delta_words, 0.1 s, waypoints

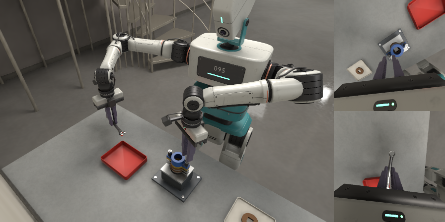R -262 718 796, 0 100 0, 80 0 60, 12. L 79 633 518, 0 100 0, -46 0 89, 21. Base. Camera 1671, 0 63 78, 100 -1 0

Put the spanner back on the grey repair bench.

R left 67 down 32 away 22 ccw 13 close 12 L near 1 tipaway 0 B500500500
